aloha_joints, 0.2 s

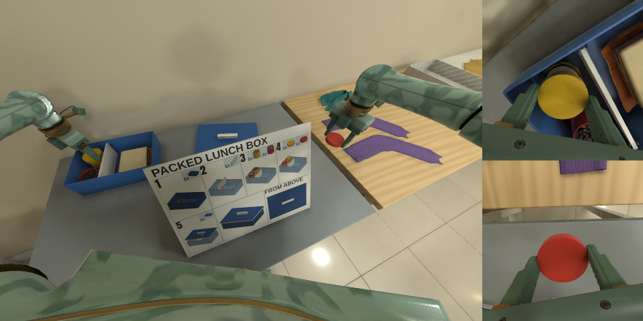R joints 93 37 -98 68 119 -95 -71, 591 -288 120, 1 -1 -100, -76 -65 0, 62. L joints 65 72 -68 61 113 -91 -6, 446 619 72, 1 0 -100, -35 -94 0, 62. Torso joints 326. Base. Head 7 54. Camera 143 9 551, 58 7 -81, 12 -99 0
[1.126, 1.251, -1.183, 1.057, 1.978, -1.597, -0.108, 0.56, 1.628, 0.650, -1.707, 1.191, 2.070, -1.651, -1.240, 0.56, 0.326, 0.000, 0.000, 0.000, 0.120, 0.950]

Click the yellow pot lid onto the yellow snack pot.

[1.112, 1.243, -1.184, 1.046, 1.971, -1.576, -0.121, 0.65, 1.628, 0.650, -1.707, 1.191, 2.070, -1.650, -1.241, 0.46, 0.326, 0.000, 0.000, 0.000, 0.119, 0.951]
